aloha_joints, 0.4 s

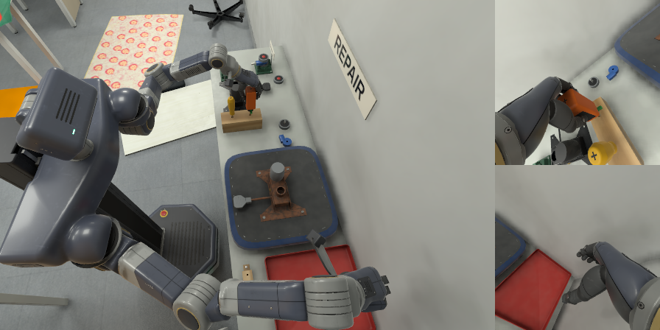R joints 26 102 -32 31 52 -92 -14, 682 -323 375, 0 0 -100, 98 21 0, 88, tips 15 -4 124, 21 99 126, 4 99 125, -12 99 122, -28 99 105. L joints 83 77 -65 96 70 -79 12, 480 442 189, 0 0 -100, -100 -9 0, 36, tips 16 -23 124, 21 -74 126, 4 -74 126, -12 -67 122, -27 -87 110. Torso joints 502. Base. Camera 460 -374 1039, 0 49 -87, 100 -3 -2
[1.449, 1.336, -1.136, 1.680, 1.226, -1.380, 0.201, 0.37, 0.016, -0.023, 0.124, 0.021, -0.074, 0.126, 0.004, -0.074, 0.126, -0.012, -0.067, 0.122, -0.027, -0.087, 0.110, 0.460, 1.782, -0.562, 0.546, 0.904, -1.601, -0.250, 0.92, 0.015, -0.004, 0.124, 0.021, 0.099, 0.126, 0.004, 0.099, 0.125, -0.012, 0.099, 0.122, -0.028, 0.099, 0.105, 0.502, 0.000, 0.000, 0.000]

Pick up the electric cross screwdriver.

[1.410, 1.472, -1.038, 1.625, 1.334, -1.470, 0.218, 0.22, 0.019, -0.061, 0.109, 0.020, -0.049, 0.119, 0.004, -0.060, 0.121, -0.012, -0.066, 0.122, -0.027, -0.088, 0.110, 0.462, 1.779, -0.561, 0.551, 0.904, -1.601, -0.248, 0.92, 0.015, -0.004, 0.124, 0.021, 0.099, 0.126, 0.004, 0.099, 0.125, -0.012, 0.099, 0.122, -0.028, 0.099, 0.105, 0.503, 0.000, 0.000, 0.000]
